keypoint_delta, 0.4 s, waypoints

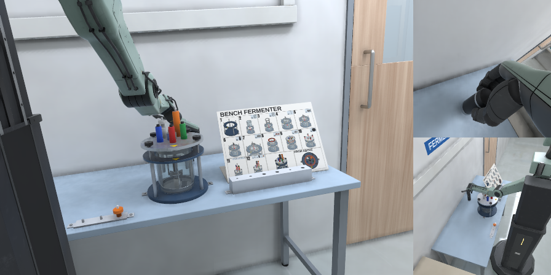R -118 357 1233, 0 100 0, 75 0 66, 37, tips 19 27 149, 31 83 150, 8 83 150, -13 48 80. Base. Camera 439, -2 24 97, 100 8 0

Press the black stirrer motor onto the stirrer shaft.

R500500500513501512485501487t502524494i499485497m500489496r500500496 B500500500
